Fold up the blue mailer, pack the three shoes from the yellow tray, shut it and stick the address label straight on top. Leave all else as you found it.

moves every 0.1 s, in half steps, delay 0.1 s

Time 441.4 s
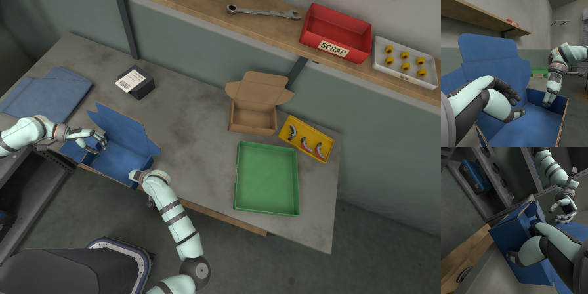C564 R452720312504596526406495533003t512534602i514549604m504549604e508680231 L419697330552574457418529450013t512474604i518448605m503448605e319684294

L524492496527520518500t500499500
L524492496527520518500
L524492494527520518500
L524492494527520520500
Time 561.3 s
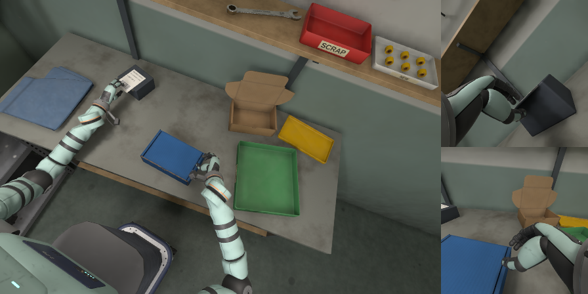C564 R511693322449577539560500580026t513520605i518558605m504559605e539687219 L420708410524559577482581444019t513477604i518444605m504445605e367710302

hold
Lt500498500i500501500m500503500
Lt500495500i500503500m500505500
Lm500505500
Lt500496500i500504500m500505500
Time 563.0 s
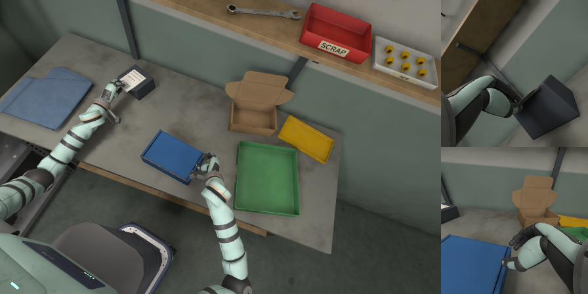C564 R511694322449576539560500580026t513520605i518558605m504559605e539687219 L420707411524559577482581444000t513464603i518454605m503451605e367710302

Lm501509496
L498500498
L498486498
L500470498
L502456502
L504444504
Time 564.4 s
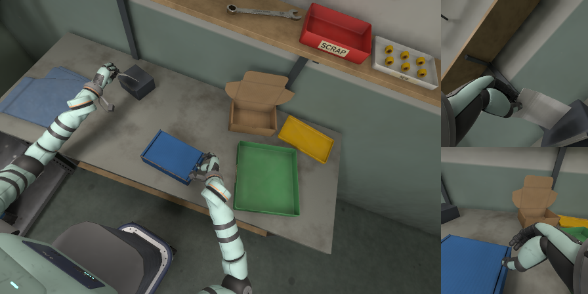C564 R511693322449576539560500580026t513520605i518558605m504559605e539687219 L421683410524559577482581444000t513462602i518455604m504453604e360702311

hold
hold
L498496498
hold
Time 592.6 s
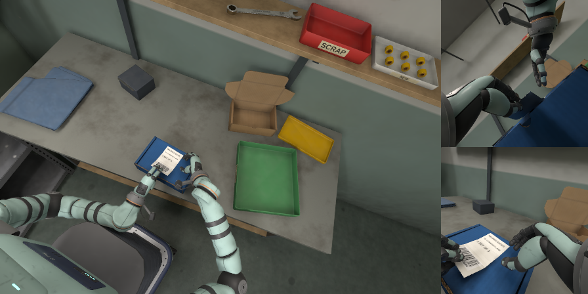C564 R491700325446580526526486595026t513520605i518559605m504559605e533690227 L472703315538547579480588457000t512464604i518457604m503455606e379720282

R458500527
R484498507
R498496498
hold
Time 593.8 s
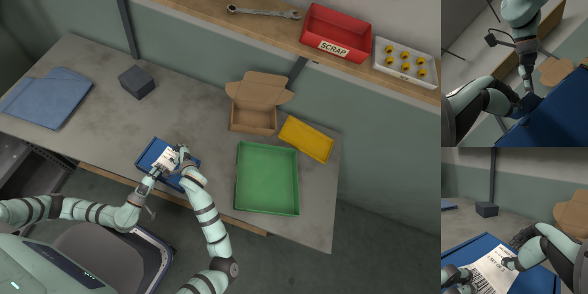C564 R484700330446580527526486595026t513520605i518559605m504559605e530691231 L472703315537547580480588457000t512464604i518457604m504455605e379720282

R484526505
R486528503
R492524501 Lt504487495i499507497m500507497
R496514500 Lt501496499i500503499m500502499
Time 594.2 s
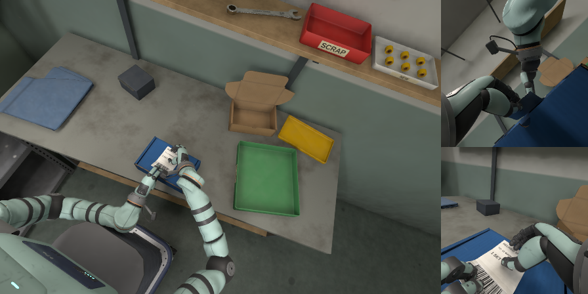C564 R482705331446580527526486595025t514521604i518559605m504558605e528694231 L472703315537547580480588457000t513464604i517457604m504456605e379720282

Rt498499500 Lt500501500i500499500m500499500
Rt497498500 Lt500501500m500498500
Rt496498500 Lt500502500i500498500m500497500
Rt496497500m499502502 Lt500502500i500497500m500497500
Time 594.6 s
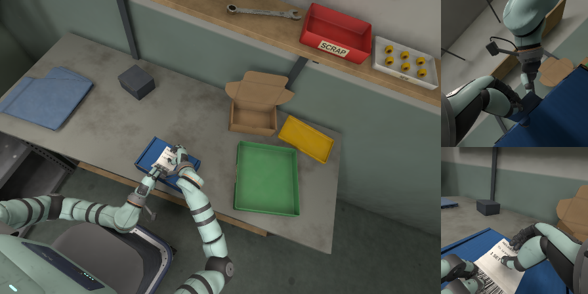C564 R481706331446580527526485595024t515521604i518559605m504557603e527694232 L472703314537547580480588457000t512467605i518455604m504454605e379720282

R500508498t496498500m498503503 Li500498500m500497500
Rt495498500 Lt500501499
Rm498504503
Rm498504503
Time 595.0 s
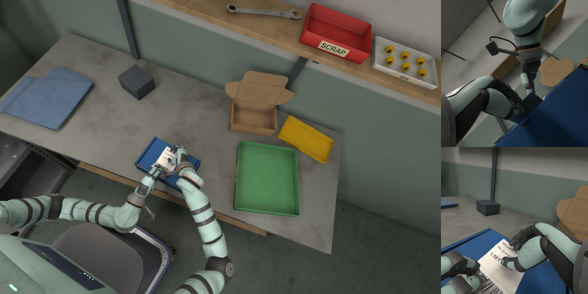C564 R481706331446580527526485595025t513521604i518559605m504557604e527694231 L472703314537547580481588457005t512470604i518453604m504451605e379720282

Lt500501499i500498500m500498500
Rt496497500m498505503 L500494498t500506499i500494500m500494500
Rm498505503 L500492500t501507500i500493501
Rt496497501 L498490500t501506500
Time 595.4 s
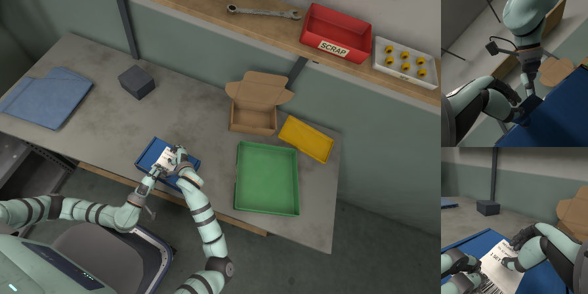C564 R481705331446580527526485595025t513520604i518559605m503557604e527694231 L472703315536547580481588457015t512476604i518449605m504446605e380720282

Rm498506504 L498490498m499499500
hold
Lt500499500i500499500
Rt497497500m498507503 Lt500498500
Lt501497500
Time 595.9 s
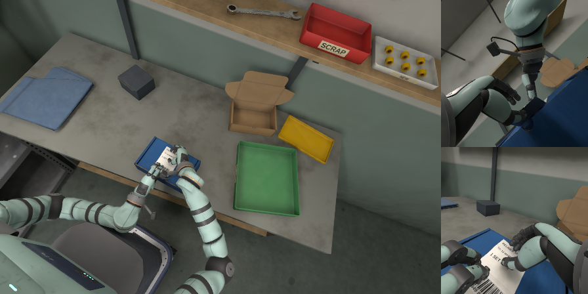C564 R481705331446580527526485595025t512520605i518559605m503557605e527694231 L472702314537547580481588457022t513480604i518446605m503445605e380720282

Rm499508503 Lt501496499
Lt500497500
hold
Rm498508503
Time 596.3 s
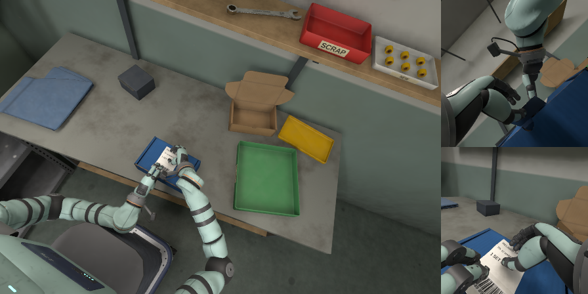C564 R481705331446580527526485595025t512520605i518559605m504557605e527694231 L472702314537547580481588457018t513476604i518445605m503445605e380720282

L500498502
Rm498509502 L500498504
Rt498496500
hold
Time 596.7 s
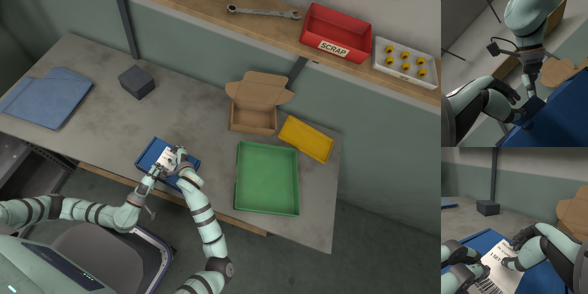C564 R481705331446580527526485595025t512521605i518559605m504558605e527694231 L472702315537547580481588457018t513476604i518445605m503445605e380720282

Rm498509503
Rm498509503
L498498496
L493500488
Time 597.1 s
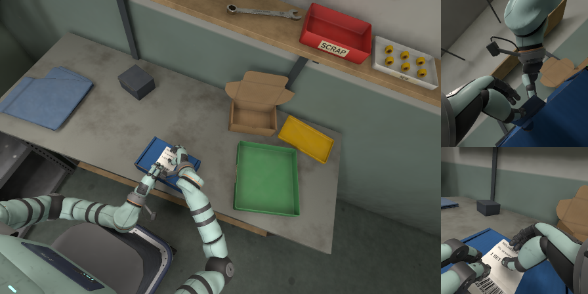C564 R481705331446580527526485595025t512521604i518559605m504558605e527694231 L472702314537547580481588457018t513476604i518445605m503445605e380720282

Rm498510503 L491500483e494502494
L489498481e494502494
Rt498495500 L491498485e495502492
hold
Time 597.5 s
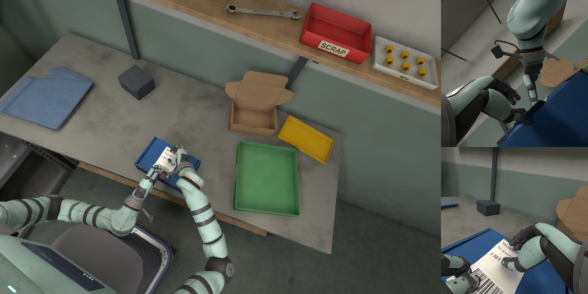C564 R481705331446580527526485595025t512521604i518559605m504558605e527694231 L470702311537547580481588457018t513476604i518445605m503445605e378720280

hold
hold
R500498502t499498501i500499500m499506503 L463490515t500503500i500497500m500497500
R496486504t500504500i500496500m500501501 L426480531498502500500t500509500i500491500m500491500
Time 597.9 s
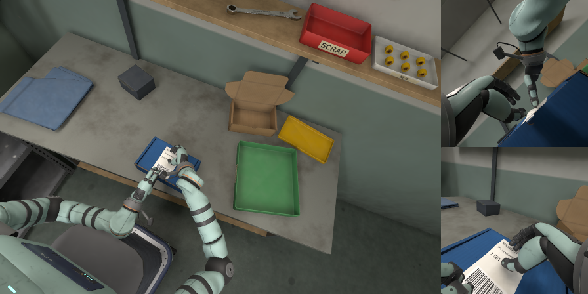C564 R481705331446580527526485595027t512519604i518559605m503559605e528694232 L469702310537547580481588457018t513476604i518445605m503445605e375720281

R475488514t502510499i500494499m500496499 L417476546492510503500t500514500i500486500m500486500e409480541
R455496519t501502500i500501500m500497498 L422472556486518505500t500517500i500484500m500484500e404464557
R465508513m500499499 L428470561482522505500t500514500i500487500m500487500e400450561
R486516503 L434470563478526506500e398434563
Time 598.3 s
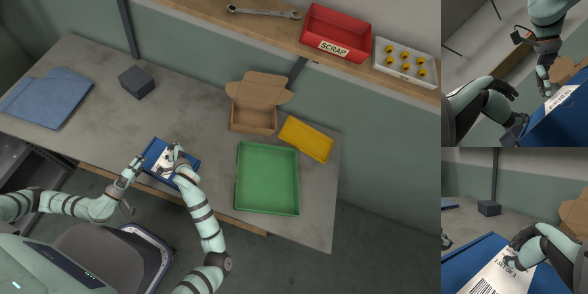C564 R476705334446580526526486595021t513523604i518556605m503558605e524695236 L452697322543554572473584452049t513491605i518430606m503430605e354713292

R500500498 L446472564478526506500e405416569
R499486492t500498500m500501501 L459478569476524504500e415402568
R488484475m500500501 L465480575476524504500
R477492452 L465480575476524506500
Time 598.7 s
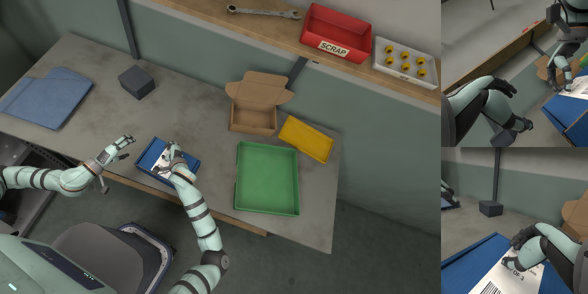C564 R474704332446580527527486595026t513520604i518558605m503559605e524695235 L441692338554568549459572444060t513497605i518425605m503424605e334692306

R472498438 L467480573474524506500
R472502440 L469478566476522504500
R483512463 L481484541486512501500
R495518488
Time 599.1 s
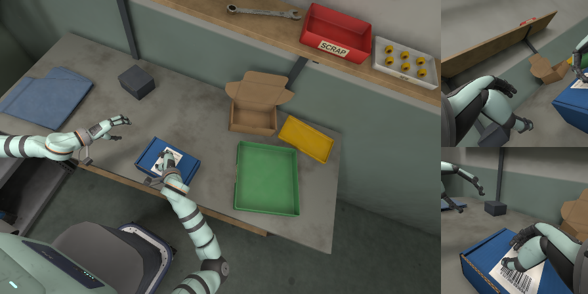C564 R469705322447580527527486595026t513520604i518558605m504559606e524700228 L435689351558576529448562441060t513497605i518424605m503424605e325669313

R500500498
R504484496 L502498498500500502500
R521484486 L500498498
R539494479 L500498496500500500500
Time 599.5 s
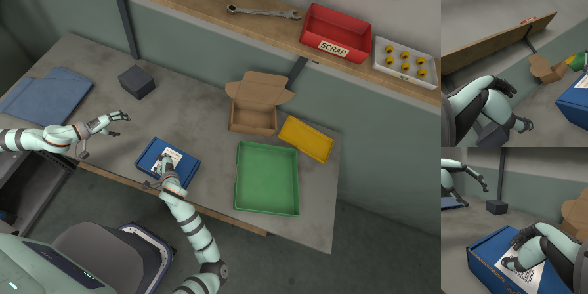C564 R469704321446580527526486595026t513520604i518558605m504559606e525699227 L435689352557577529448561441060t513497605i518424605m503424605e325668313

R531510482
R511518491
R502500498
R504484498
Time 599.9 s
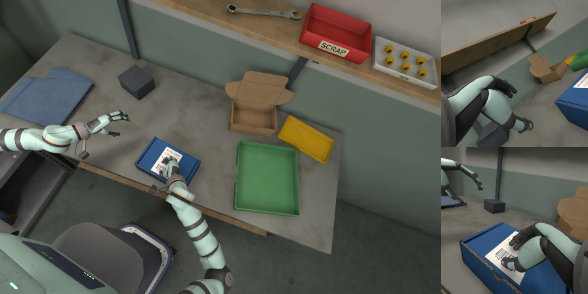C564 R474706318446580527526486595027t513520604i518558605m504559605e527699223 L435689351557577529448561441060t513497605i518424605m503424605e325668313

R521484488
R537494479
R529510482
R511518491
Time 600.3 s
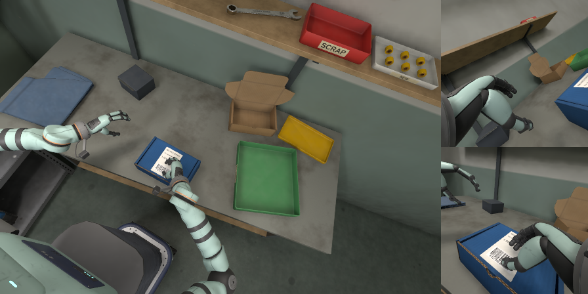C564 R480705316446580527526486595026t513520604i518558605m504559606e531697219 L435689351557577529448561441060t513497605i518424605m503424605e325668313

R502500498
R500484502
R512482523
R523492546
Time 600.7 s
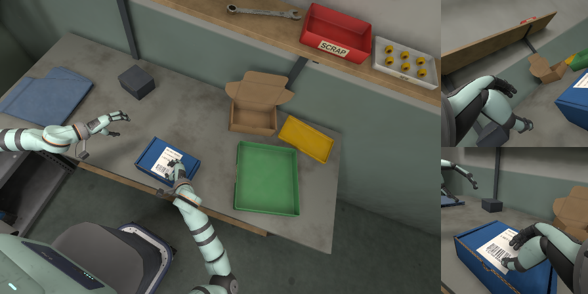C564 R481704318446580526526486595026t513520604i518558605m504559606e531695221 L435689352557577529448561441060t513497605i518424605m503424605e325668313

R528498554 L500496498
R528500550
R516510531
R505518508
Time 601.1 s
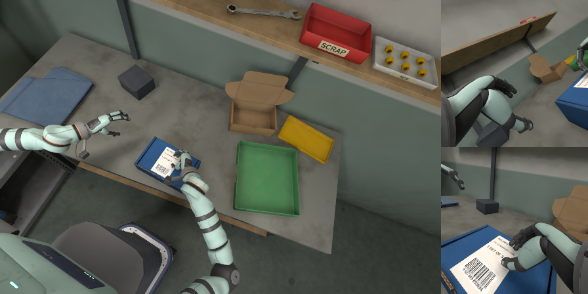C564 R486705328446580526526486596026t513520604i518558605m504559605e531693228 L435689352557577529448561441060t513497605i518424605m503424605e325668313

R502514498
hold
hold
R500512498498500500500
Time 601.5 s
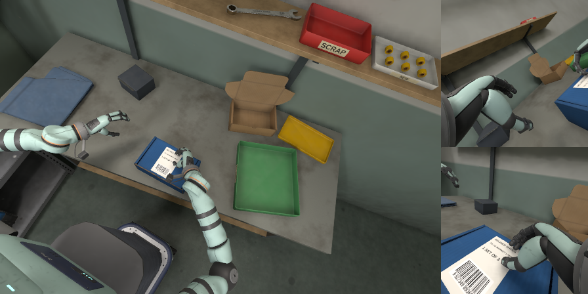C564 R486706328446580527526485595025t514521604i518558605m505559605e531693227 L435689351558577529448562441060t513497605i518424605m503424605e325668313

Rt499499500
Rm498500501
Rt498499500 L502496498
L504496496
Rt498499501m498500502
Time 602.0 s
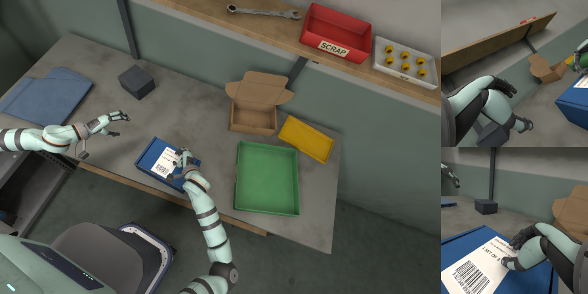C564 R486706328446580527526485595026t514520604i518558605m504559604e531693227 L435689351558577529448561441060t513497605i518424605m503424605e325669313

hold
Rt498499501m498500502
hold
R502500496t497493500i500505500m497506501
R502478496t497485499i500511500m497514501
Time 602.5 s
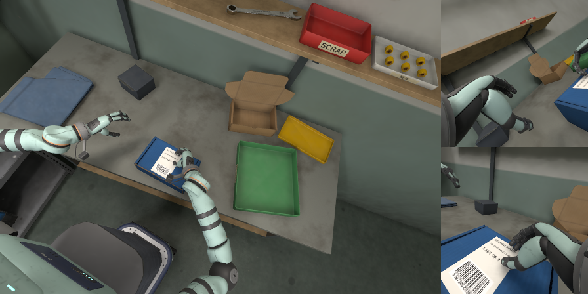C564 R486705328446580527526485595027t512520605i518560605m503559605e531693227 L435689351558577529448561441060t513497605i518424605m503424605e325669313

R515458487498502498500t498478498i500515500m497517500
R536450469500506494500t501486499i500512500m500514499
R553452454501508490500t502495500m502506499
R564454447501510486500
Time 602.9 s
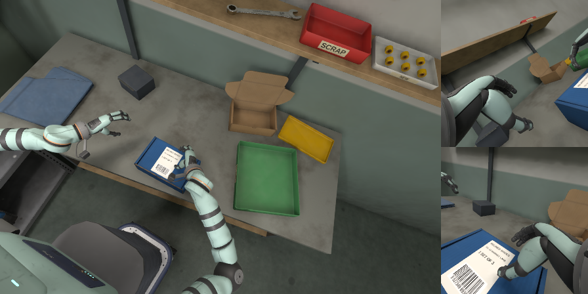C564 R492698325450582528529485595061t511501604i518574606m501576606e537687223 L436689351557577529448561441060t513497605i518424605m503424605e325668313

R568456447501510486500e537468451
R568458447499510486500e534466447
R568458447499510486500
R570458447501510486500
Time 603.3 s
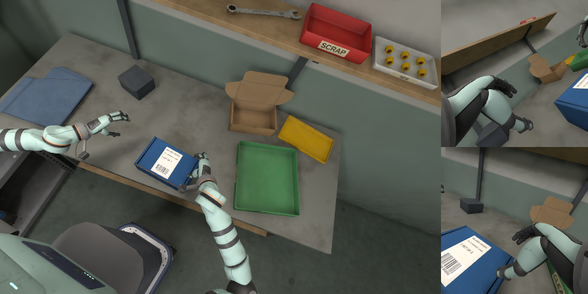C564 R507689313461586532534481592060t513503604i518575605m503576605e545679211 L436689351557577529448561441060t513497605i518424605m503424605e325668313

R553468458499508490500
R525482478
hold
L498498500
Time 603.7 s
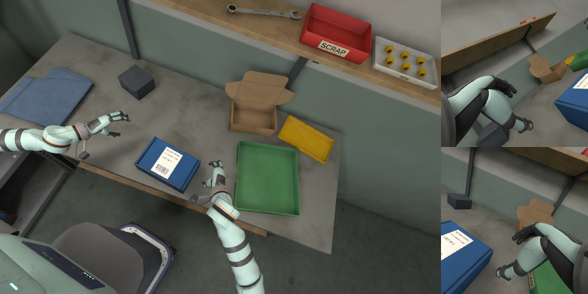C564 R516683306468589533537479591060t513503604i518575605m503576605e548674205 L436688351557577529448561441060t513497605i518424605m503424605e325669313

hold
hold
hold
hold
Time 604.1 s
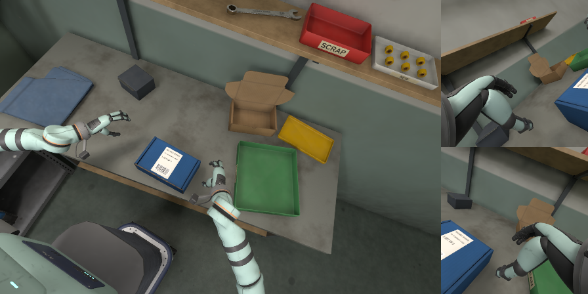C564 R516684307468589533537480591060t513503604i518575605m503576605e548674205 L435689351557577529448561441060t513497605i518424605m503424605e325668313

hold
hold
hold
hold
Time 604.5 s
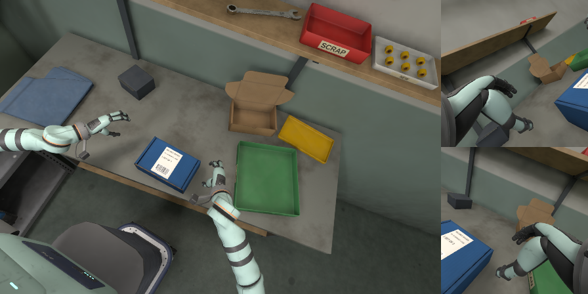C564 R516684307468589533537480591060t513503604i518575605m503576605e548674205 L435689351557577529448561441060t513497605i518424605m503424605e325668313

hold
hold
hold
hold
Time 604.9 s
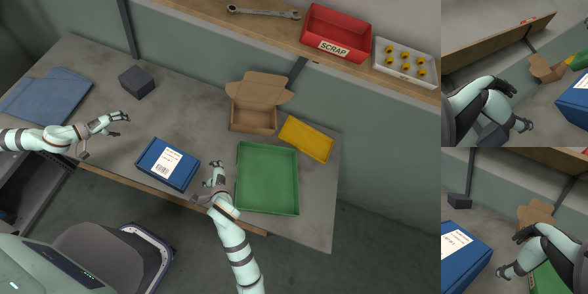C564 R516684307468589533537480591060t513503604i518575605m503576605e548674205 L435689351557577529448561441060t513497605i518424605m503424605e325668313

done
